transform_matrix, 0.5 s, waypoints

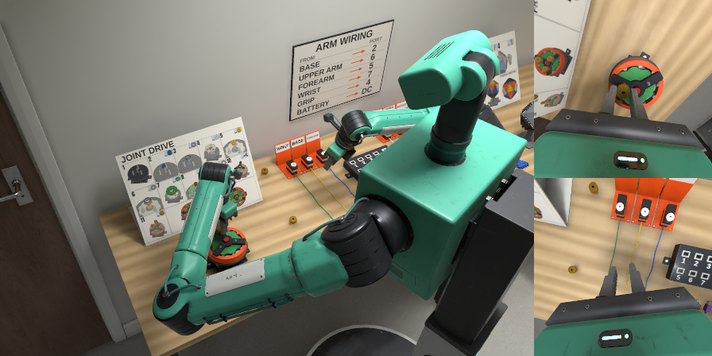R 473 -223 945, 34 3 -94, 8 -100 0, 23. L 545 201 922, 1 -1 -100, -100 1 -1, 24. Base. Camera -191 769 1996, 50 -52 -69, -72 -70 1
right matrix: 0.937 0.080 0.339 0.473 0.075 -0.997 0.026 -0.223 0.340 0.001 -0.940 0.945; gripper: 0.023
left matrix: -0.015 -1.000 0.014 0.545 -1.000 0.015 -0.006 0.201 0.006 -0.014 -1.000 0.922; gripper: 0.024
base: 0.000 0.000 0.000

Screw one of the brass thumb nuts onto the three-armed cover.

right matrix: 0.937 0.082 0.339 0.473 0.077 -0.997 0.026 -0.223 0.340 0.002 -0.941 0.945
left matrix: -0.015 -1.000 0.012 0.544 -1.000 0.015 -0.009 0.199 0.008 -0.012 -1.000 0.917; gripper: 0.000
